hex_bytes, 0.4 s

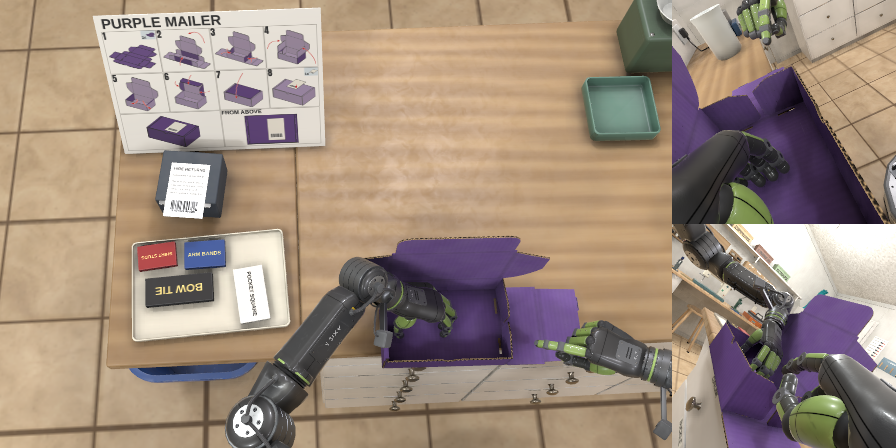R 413 1318 275, -59 78 23, -71 -63 31, 0, tips 33 78 95, 29 109 121, 5 40 64, -10 38 59, -22 37 54. L 168 1367 323, 7 97 -23, -99 4 -12, 65, tips 13 -6 124, 21 -85 126, 4 -86 125, -12 -86 122, -28 -88 109. Base. Camera 2286, 0 93 37, 100 0 0

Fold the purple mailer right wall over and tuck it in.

8E35897BE7935E6A6BFFF8008008008008008008008008008008008008008008008057FE7FF80080080057581B7E8805800800800800800800800800800800800800800800800
